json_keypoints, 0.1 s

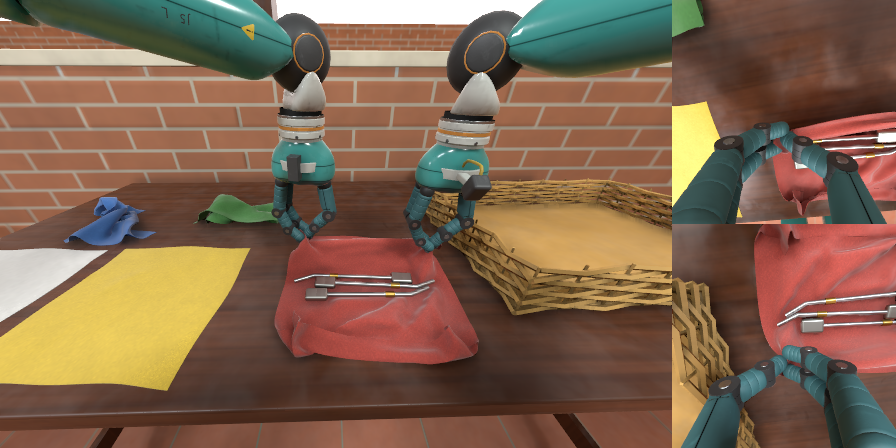R 500 -152 66, 4 2 -100, 4 100 2, 0, tips 0 -5 143, 12 6 145, -12 6 145. L 522 50 70, 4 3 -100, -20 -98 -4, 0, tips 0 5 143, 12 -3 144, -12 -8 146. Base. Head 0 29. Camera 199 0 259, 88 0 -48, 0 -100 0
{"right": {"points": [495.5, -154.5, 185.9, 499.8, -161.6, 65.7, 500.6, -141.7, 66.2], "thumb": [0.0, -5.4, 143.4], "index": [11.5, 6.3, 145.1], "middle": [-11.5, 5.7, 145.4]}, "left": {"points": [517.2, 46.0, 189.7, 520.5, 40.1, 69.5, 524.4, 59.7, 70.3], "thumb": [0.0, 4.7, 143.4], "index": [11.5, -3.0, 144.2], "middle": [-11.5, -7.9, 145.7]}, "base": [0.0, 0.0, 0.000], "head": [0.001, 0.500]}

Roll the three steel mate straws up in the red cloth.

{"right": {"points": [483.7, -152.5, 189.8, 493.8, -161.0, 70.1, 494.6, -140.8, 70.4], "thumb": [0.0, 2.8, 139.3], "index": [11.5, 0.8, 142.6], "middle": [-11.5, -0.7, 142.9]}, "left": {"points": [502.7, 49.9, 193.9, 511.7, 42.0, 74.1, 515.0, 61.7, 74.7], "thumb": [0.0, -2.8, 140.0], "index": [11.5, 1.8, 142.1], "middle": [-11.5, 0.5, 142.3]}}
